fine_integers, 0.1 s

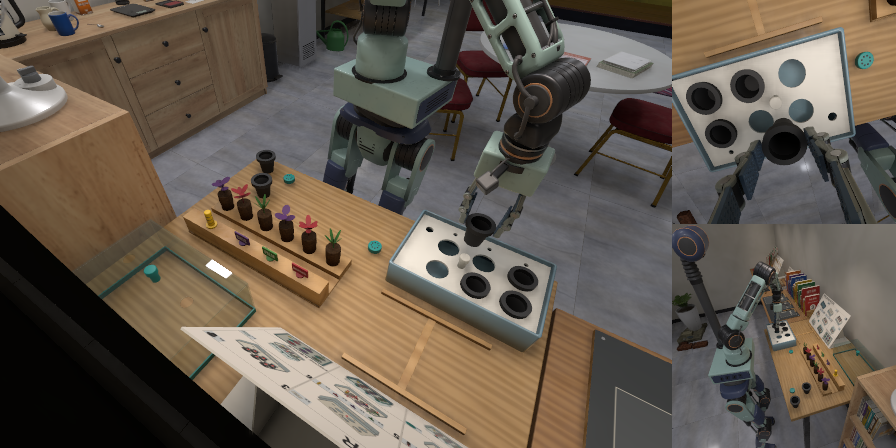R 264 436 176, -14 -3 -99, 14 -99 1, 57. Camera 812 505 644, -53 -43 -73, -65 76 3
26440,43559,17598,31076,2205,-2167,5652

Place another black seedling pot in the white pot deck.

26185,47036,16509,31162,2203,-2077,4338
